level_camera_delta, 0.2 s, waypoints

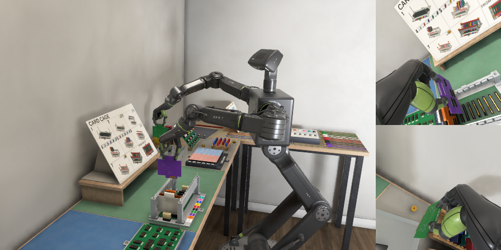R -164 516 1928, 0 100 -1, -94 0 33, 21, tips 16 22 124, 14 70 125, 7 45 62, -10 43 56, -22 41 51. L -69 476 1265, -1 100 0, 98 1 -19, 21, tips 15 -22 124, 16 -70 125, 6 -45 63, -11 -43 56, -22 -41 51. Base. Camera 702, 0 26 97, 100 -2 0

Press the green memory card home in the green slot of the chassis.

R504501444500502499485t504536487i507465485m500500500r500500500l500500500 L510519472500505500485t504463486i505537485m500500500r500500500l500500500 B500500500
